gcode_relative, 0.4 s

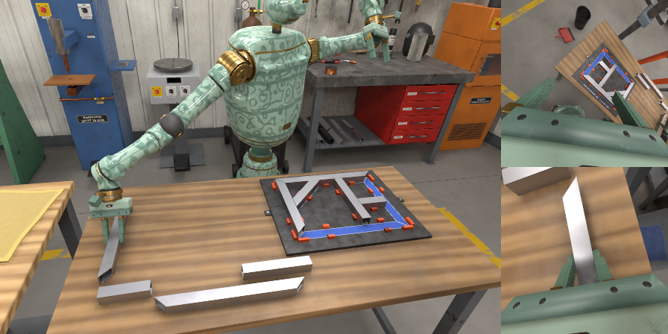R 150 -830 26, 38 -28 -88, -60 -80 0, 32. L 407 209 456, 51 -26 -82, -10 -97 24, 110. Base. Camera 909 -1052 739, -57 62 -54, 72 69 3

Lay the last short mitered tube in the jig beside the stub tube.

T1 G91 G1 X0.5 Y0.5 Z11.9 A0.0 B0.0 C0.0 S0.0
